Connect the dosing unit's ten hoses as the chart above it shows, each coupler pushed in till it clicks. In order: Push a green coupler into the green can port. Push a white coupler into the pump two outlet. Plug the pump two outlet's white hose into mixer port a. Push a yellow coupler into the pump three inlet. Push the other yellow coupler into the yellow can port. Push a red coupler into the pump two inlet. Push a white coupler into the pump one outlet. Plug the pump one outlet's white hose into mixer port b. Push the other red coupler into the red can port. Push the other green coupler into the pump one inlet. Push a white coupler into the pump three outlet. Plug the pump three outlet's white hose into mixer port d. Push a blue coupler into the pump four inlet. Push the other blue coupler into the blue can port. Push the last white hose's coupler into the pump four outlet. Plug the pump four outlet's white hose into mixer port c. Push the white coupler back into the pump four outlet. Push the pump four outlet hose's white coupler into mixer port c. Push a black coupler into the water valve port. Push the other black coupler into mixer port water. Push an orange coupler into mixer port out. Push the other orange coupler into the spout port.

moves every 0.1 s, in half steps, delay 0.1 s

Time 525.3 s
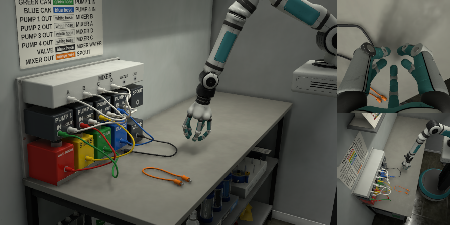C517 R533647641482598504562515423033t500476646i524492647m515520646r486520647l477493647e590493637

R501498503
hold
R501498503
hold
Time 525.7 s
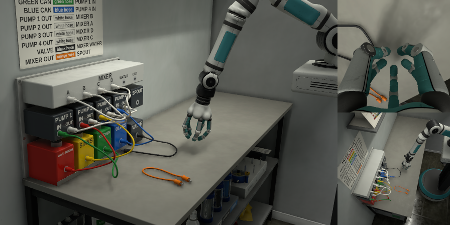C517 R533647641482598504562515423033t500476646i524492647m515520646r486520647l477493647e590493637

hold
R501498503497512501500t500498500i501499500m501501500r499501500l498499500
R498498506492526504500t500496500i503499500m502502500r498503500l496499500
R497498508490540505500
R498498510488552504500
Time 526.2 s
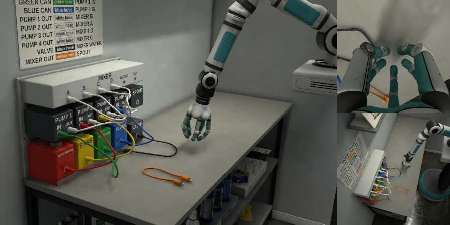C517 R533647642481598503554513417036t500474646i525492647m516521646r485521647l475492647e590493638

R498498510485560505500
R498498510485562505500
R498498510485564505500
R495496513485562507500
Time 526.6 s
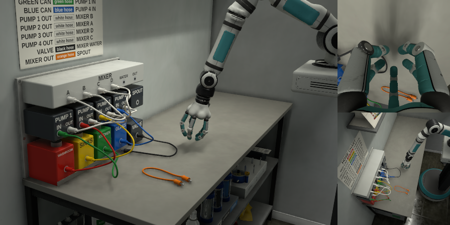C517 R532647644479598502513505401040t500472646i526491647m517522646r484523647l473492647e590494639

R485496531486554514500
R467496550492544523500
R443498556497534533500
R425498547498530540500
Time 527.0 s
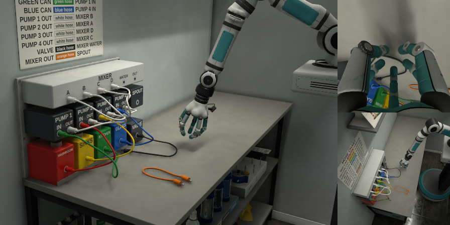C517 R527646650469595504472495404040t500472646i527491647m517522646r484523647l473492647e590494643

R433498525491540537500
R451498506481552529500
R465498496473556522500
R474498495470556519500
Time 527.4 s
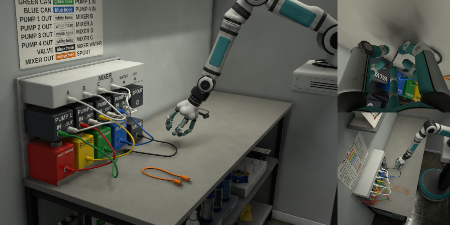C517 R512646657448585511446478419040t500472646i527491647m517522646r484523647l473492647e587500645

R478496496470556519500
R481498495468556518500
R482500496468554518500
R484498496468554518500
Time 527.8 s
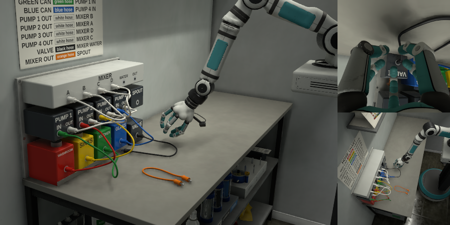C517 R506646656442580515423453456040t500472646i527491647m517522646r484523647l473492647e585503642

R484498496466554517500
R486498497466554517500
R485498499465554519500
R486496497465554519500
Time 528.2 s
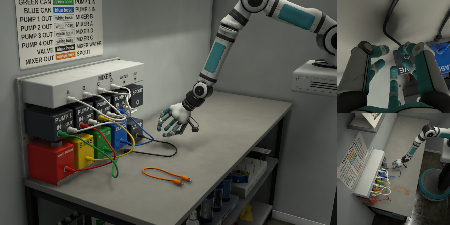C517 R502646655439577520422437504040t500472646i527491647m517522646r484523647l473492647e584506640

R486498497463552519500
R486498497465552521500
R488498498465552521500
R486496497465552521500
